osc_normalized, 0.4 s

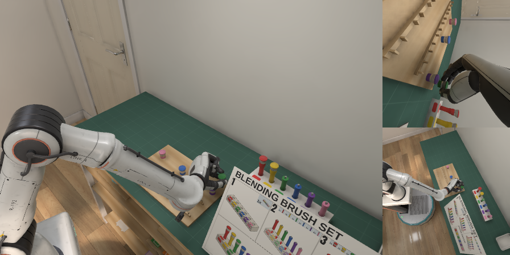R 727 -11 62, 81 -8 -59, 10 99 0, 21, tips 21 47 176, 33 88 177, 9 90 177, -14 59 81, -31 59 73. Camera 307 -573 856, 37 69 -62, 86 -50 -4

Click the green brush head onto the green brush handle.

[0.192, -0.149, 0.254, 0.002, 0.016, -0.341, 0.91, 0.000, 0.000, 0.000, 0.000, 0.000, 0.000, 0.000, 0.000, 0.000, 0.002, 0.010, -0.007, -0.003, 0.005, -0.007]
